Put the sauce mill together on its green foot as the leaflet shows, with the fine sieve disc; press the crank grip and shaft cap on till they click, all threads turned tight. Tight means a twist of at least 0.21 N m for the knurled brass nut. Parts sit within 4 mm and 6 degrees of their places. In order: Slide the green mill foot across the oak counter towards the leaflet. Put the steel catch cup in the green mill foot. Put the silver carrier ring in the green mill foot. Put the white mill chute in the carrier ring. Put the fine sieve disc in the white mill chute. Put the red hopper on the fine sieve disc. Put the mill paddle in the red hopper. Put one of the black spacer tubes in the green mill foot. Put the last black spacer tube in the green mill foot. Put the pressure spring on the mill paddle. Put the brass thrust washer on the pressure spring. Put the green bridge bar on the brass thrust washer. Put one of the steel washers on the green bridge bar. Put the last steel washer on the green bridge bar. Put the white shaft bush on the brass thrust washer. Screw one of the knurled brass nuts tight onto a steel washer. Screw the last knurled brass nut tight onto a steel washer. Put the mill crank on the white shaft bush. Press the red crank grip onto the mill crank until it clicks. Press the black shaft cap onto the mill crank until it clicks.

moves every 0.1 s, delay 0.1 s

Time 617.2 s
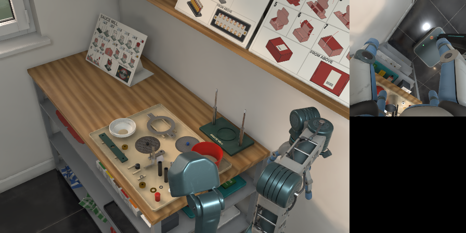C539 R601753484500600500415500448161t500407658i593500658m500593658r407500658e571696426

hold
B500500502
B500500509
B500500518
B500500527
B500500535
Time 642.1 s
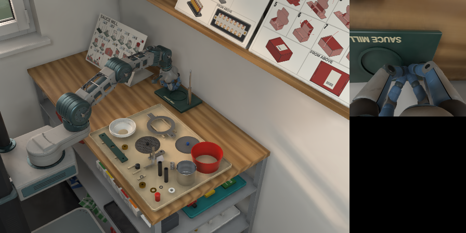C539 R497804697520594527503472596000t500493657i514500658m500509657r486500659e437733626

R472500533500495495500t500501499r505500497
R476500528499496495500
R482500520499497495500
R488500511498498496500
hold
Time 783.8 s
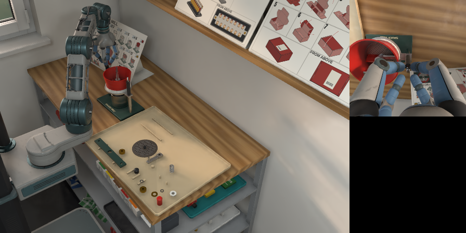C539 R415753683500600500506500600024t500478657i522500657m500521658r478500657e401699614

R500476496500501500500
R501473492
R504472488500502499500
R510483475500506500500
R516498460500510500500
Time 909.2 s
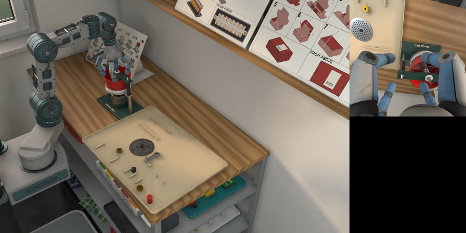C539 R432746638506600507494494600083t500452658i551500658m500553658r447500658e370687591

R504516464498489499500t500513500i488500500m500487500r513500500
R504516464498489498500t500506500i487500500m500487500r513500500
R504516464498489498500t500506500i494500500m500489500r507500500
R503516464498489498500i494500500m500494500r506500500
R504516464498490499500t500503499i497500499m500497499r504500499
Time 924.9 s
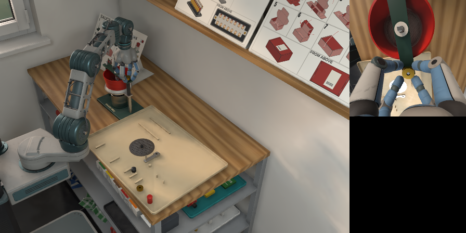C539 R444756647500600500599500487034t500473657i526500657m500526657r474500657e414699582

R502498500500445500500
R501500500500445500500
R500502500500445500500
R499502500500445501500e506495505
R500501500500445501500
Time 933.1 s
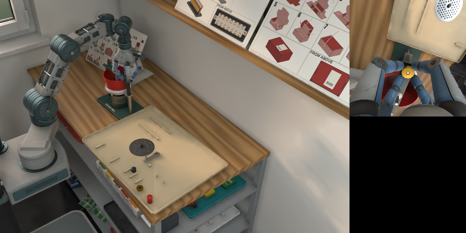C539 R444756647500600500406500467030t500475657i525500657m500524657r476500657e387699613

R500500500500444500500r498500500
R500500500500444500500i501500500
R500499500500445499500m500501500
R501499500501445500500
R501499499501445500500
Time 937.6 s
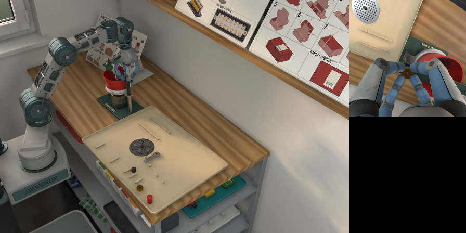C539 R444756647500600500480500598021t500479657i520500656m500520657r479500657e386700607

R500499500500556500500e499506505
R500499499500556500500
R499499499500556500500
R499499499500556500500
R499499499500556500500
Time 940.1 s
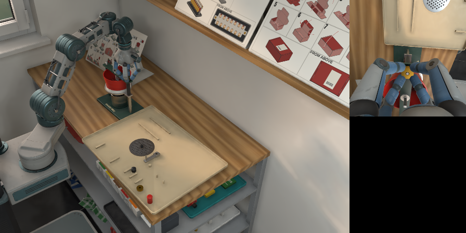C539 R444756647500600500400500502022t500479657i520500656m500519657r479500657e392700615

hold
R499499500500499500500t500509496i486500493m499485493r514500493
R499499500500498500500t500503499i495500498m500495498r505500498
Rt500499500i501500500m500501500r499500500
R500499500500495500500t500497500i503500500m500503500r497500500
R500500500500476500500i503500500m500503500
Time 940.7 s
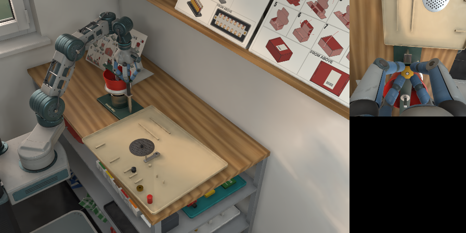C539 R444756647500600500400500502024t500478657i521500657m500521657r478500657e392700615

R500500500500456500500
R500500500500447500500m500502500r499500500
R500500499500445500500t500499500i502500500m500502500r498500500
R500500499500445500500i501500500m500502500
R500499500501445500500t500499500i501500500
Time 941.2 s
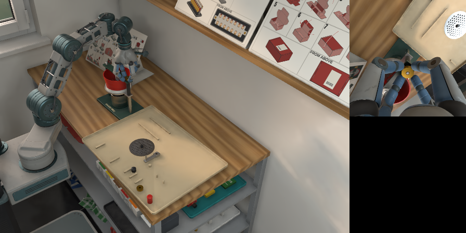C539 R444756647500600500425500434030t500475657i524500657m500524657r476500657e389700614

R500499500501444500500i501500500m500502500
R500499500501444499500t500499500
R500499500500445499500
R500499500500445500500
R501500500500445500500
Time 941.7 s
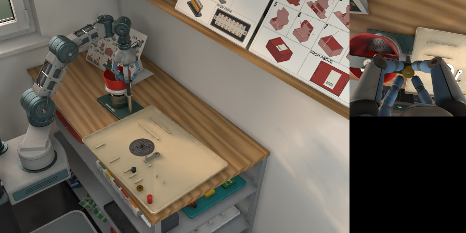C539 R444756647500600500518500402033t500474657i526500657m500526657r474500657e385700612

R501500500501445500500r499500500
R500499500501445500500
R500499500500445500500
R501500500500445500500e500505495
R501499499500446500500
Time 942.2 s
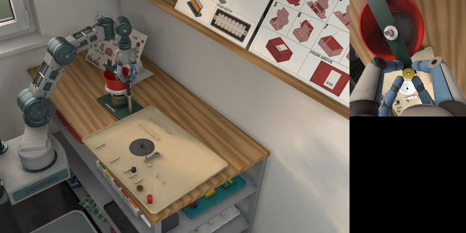C539 R444756647500600500593500464034t500474657i526500657m500526657r474500657e384701610

R500499499500450500500
R501499500500454500500e504490493
R501500500500453501500
R500500500500449501500
R499501500500446500500
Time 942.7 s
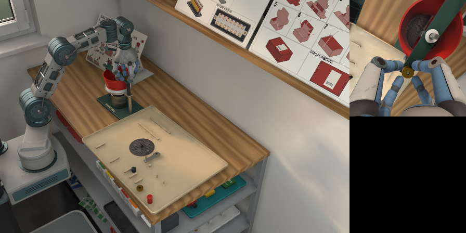C539 R445756647500600500585500553034t500474657i526500657m500526657r474500657e386699607

R499501500500445500500
R500501499500445500500
R501501499500445501500
R500501499500445501500e509497497
R500501500501445501500
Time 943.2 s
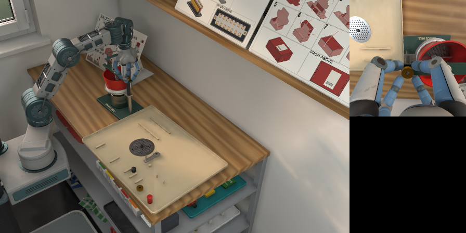C539 R444756647500600499500501600034t500474657i526500657m500526657r473500657e390700605

R499500500501445500500
R500500500500445500500
R500501500500445500500
R500501500500445501500e512499499
R500500499500458501500
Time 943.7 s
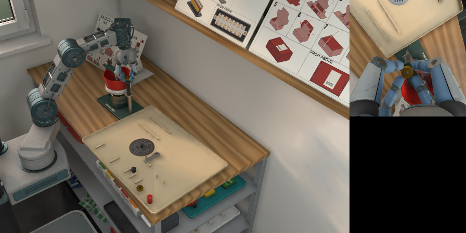C539 R444756647501600500414501552034t500474657i526500657m500526657r473500657e396700604

R500500499500479501500
hold
hold
hold
R500500501500501500500t500504500i496500500m500496500r504500500
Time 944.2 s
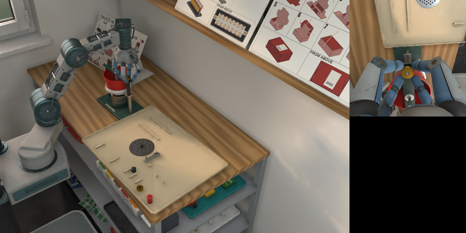C539 R444756647500600500401500515034t500474657i526500657m500526657r473500657e398700604

R500500501500502500500
Rm500496500
R500499500500505500500t500499500i496500500m500496500r504500500
R500499500500524500500i501500500m500496500r504500500
R500500500500544500500t500501500i499500500m500499500r499500500
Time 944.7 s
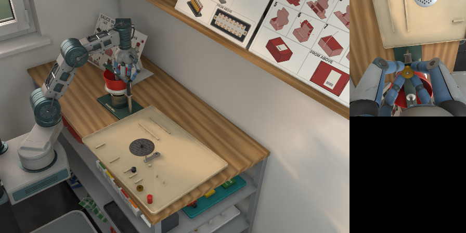C539 R444756647500600500403500523028t500476657i523500658m500522658r477500657e398700604

R500500500500554499500t500507498i491500496m500491496r508500496
R500500499499556499500t500513495i482500491m500483491r517500491
R500499500499556500500t500515492i477500487m500477487r523500487
R500499500500556500500
R500499500500556499500t500513493i480500489m500479488r521500489
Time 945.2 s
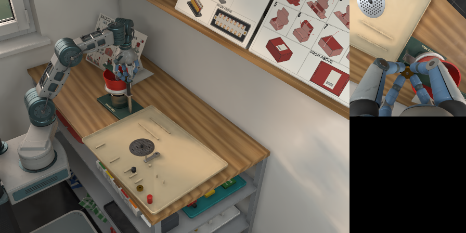C539 R444756647499600499466500594021t500479656i520500656m500519656r480500656e392700605

R499498500500556499500
R500498500500556500500
R499498500500555500500
R500498500499555500500e491505508
R499498500499556500500
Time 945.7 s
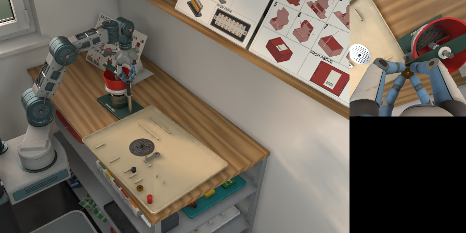C539 R445756647499600500564500577021t500479656i520500656m500519656r480500656e387698606

R499498500500556500500
R499499500500556500500
R499499500500556500500
R499499500500555500500
R499499500500555500500
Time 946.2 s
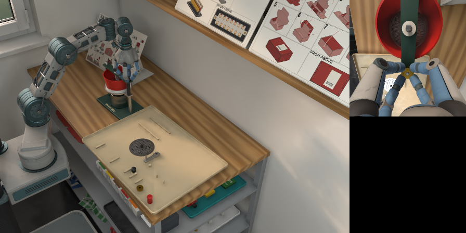C539 R445756647499600500599501484021t500479656i520500656m500519656r480500656e385701610

R499499500500556500500
R499499500499556500500
R499499500499555500500
R499499500500555500500
R499498501500556500500
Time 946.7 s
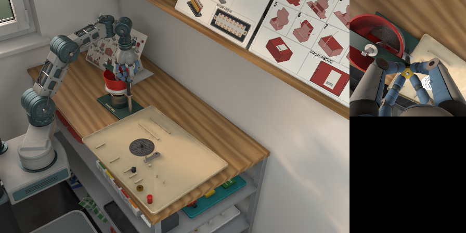C539 R445756647500600500538501407021t500479656i520500656m500519656r480500656e386701613

R499499501500556500500
R499499501500555500500e504498501
R499499501500555500500
R499499501500556500500
R499499501500556500500
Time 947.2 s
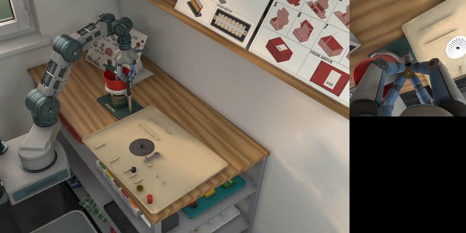C539 R444757647500600501439501420021t500479656i520500656m500519656r480500656e389701615

R499499501500556500500e503498501
R500499501500555501500
R500499501500551500500
R500499500500533500500
Ri479501489r520501489
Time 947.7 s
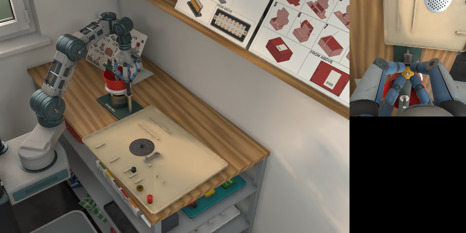C539 R444757647501600500400501505021t500479656i520500656m500519656r480500656e392700616

hold
Rt500508497i486501494m499486493r514501494
Ri486501494r514501494
R500499500500500500500i486501493r514501493
Rt500504498i493501497m500493497r507501497
R500499500500499500500t500500499i500500499m500499500r500500499
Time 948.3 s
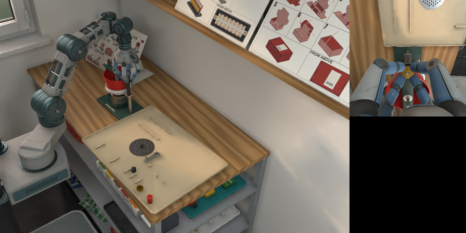C539 R444756647500600500400500510022t500479656i520500657m500520656r480500656e393700616

Rt500498500i502500500m500502500r498500500
R500499500500498500500t500498500i502500500m500502500r498500500
R500500500500487500500
R500500500500467500500
R500500500500453500500e489501498
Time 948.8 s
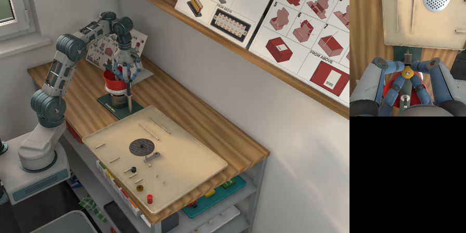C539 R444756647500600500400500495027t500476656i523500657m500522657r477500657e393700616

R500500500500448500500
R500499500500447500500i499500499m500500499
R500499500501447500500
R500499500501447500500
R500499500501447499500t500501500
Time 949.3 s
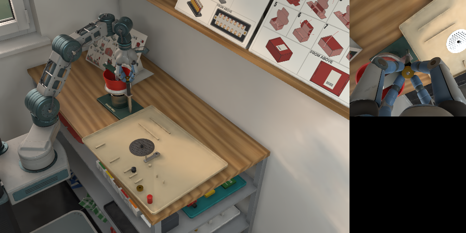C539 R444756647500600500447500415028t500476657i523500657m500523656r477500657e388700614

R501500500500447499500
R500500500500447500500
R500499500500447500500
R500499500501447500500
R500499500501447500500m500499500
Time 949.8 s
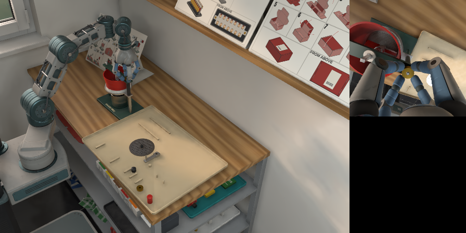C539 R444756647500600500541500409028t500477657i523500656m500523656r477500657e385700612

R500499500500448500500
R501500500500448500500
R500500500500447500500m500498500
R499499500500447500500e500511496
R500499500500448500500
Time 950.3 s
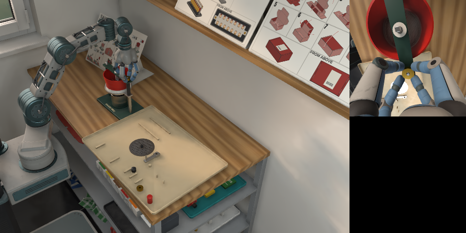C539 R444756647500600500599500484028t500477657i523500656m500524657r477500657e384700609

R501499499500448500500e502510500
R501500501500447501500m500497499e500506502
R499500501500447501500e500503502
R500500500500446500500
R500500500500446500500e501497498
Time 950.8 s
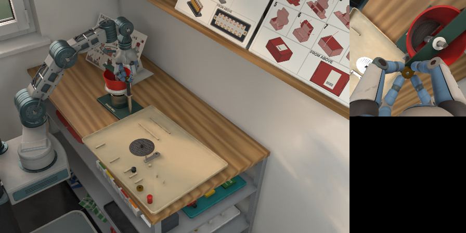C539 R444756647499600500570501572027t500477657i523500656m500522657r477500657e385704609

R499500500500447500500
R499500500500447500500t500500499m500498498r500500499
R500500500500447500500
R500500500500459500500
R500500499500480501500
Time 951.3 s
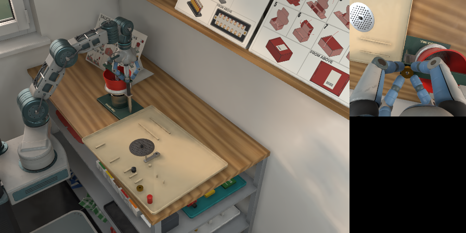C539 R444756647500600499480501598026t500477656i523500656m500521656r477500656e386702607

R500500499
Rm500500501
hold
Rt500501502i498500502m500504502r501500502
Ri498500501
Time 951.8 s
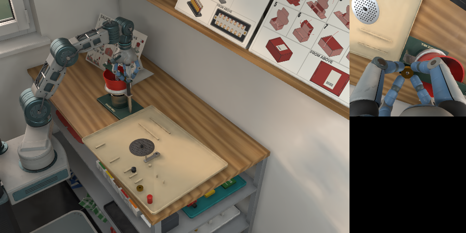C539 R444756647500600499471501596027t500477656i523500656m500522656r476500656e387700606

R500500500500501500500t500502501i497500501m500504501r502500501
R500500500500502500500t500505500i495500500r505500500
R500500500500514499500t500505500i499500500r501500500
R500500500500535499500t500505498i492500496m500491497r509500496
R499500501500550500500t500510494i482500490m500482492r517500491
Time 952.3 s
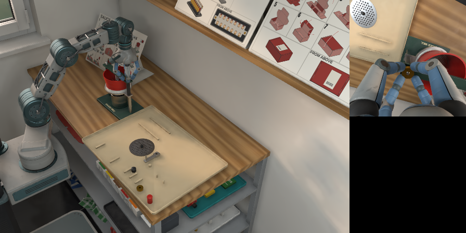C539 R445756647500600499486501599028t500480658i521500658m500526657r478500658e387701607

R499500501500556500500t500514491i475500485m500476487r524500486e497509507
R500499501500557499500i476500486m500480489
R500499501500557499500t500513493m500481490e500512504
R500499500500556499500i477500487
R500498500500556499500
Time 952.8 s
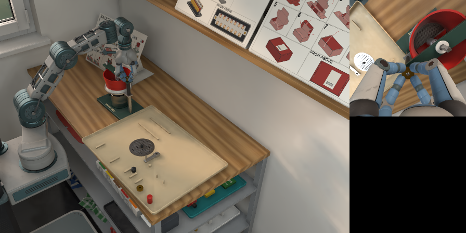C539 R444757647500600499576501565021t500481656i519500657m500521656r480500657e385705609

R500498500500556500500e501510503
R500499500500557500500
R500498500500557499500
R500498499500556499500
R500498499500556500500e500506501
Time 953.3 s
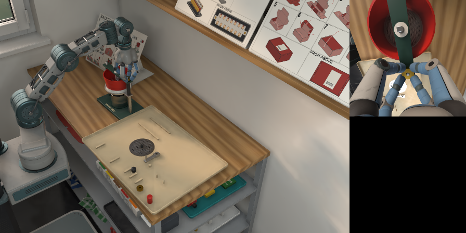C539 R444757647500600499595500468021t500481656i519500657m500521656r480500657e386709610

R500498499500556500500
R500498499500544500500
R499498499500523500500
hold
hold
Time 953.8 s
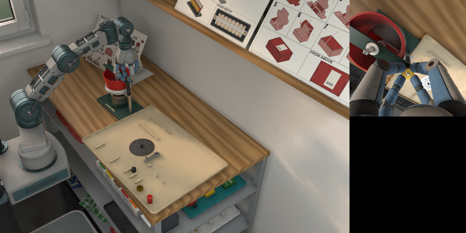C539 R444757647499600499551500414021t500481656i519500657m500521656r480500657e386710610

hold
Rt500506497i488500494m500490495r512500494
R499498499500499500500t500499500i501500500m500499500r500500501
Rt500498500i502500500m500502500r498500500
R499499499501495500500t500497500i503500500m500503500r497500500
R500499499501476500500
R500500499500456500500e501500500
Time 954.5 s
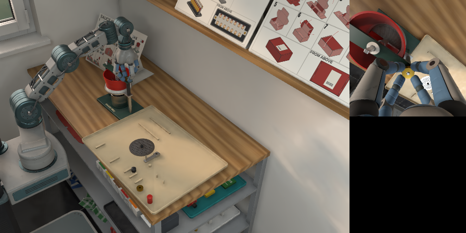C539 R444756647500600500554500416026t500478656i523500657m500523656r478500657e386710610

R500501500500446500500m500499500r499500500
R500501500500444500500m500498500
R500500500500444500500e500501500
R500499500500444500500
R500500500500444500500
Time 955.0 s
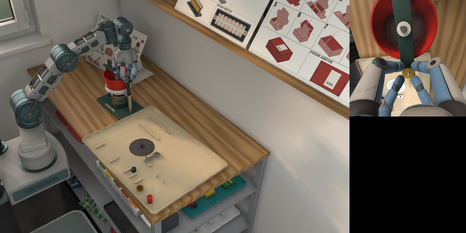C539 R444756647500600500600500492028t500477656i524500657m500524656r476500657e385710610

R500500500500444500500
R500500500500444500500m500498499
R500500500500444500500m500499499e500499500
R500500500500444500500
R499500500500444500500
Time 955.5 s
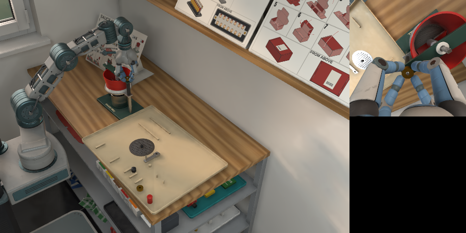C539 R444756647500600500558500581027t500477656i524500657m500523656r476500657e385708610

R500500500500444500500
R500500500500444499500e499500499
R500499500500444499500
R500499500500448500500
R501500500500467500500
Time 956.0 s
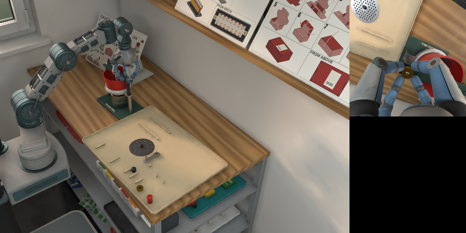C539 R444756647500600500460500592027t500477656i524500657m500523656r476500657e384707609

R500501500500487500500
hold
hold
R501499500500501500500t500498501i496500500m500499502r504500500
hold
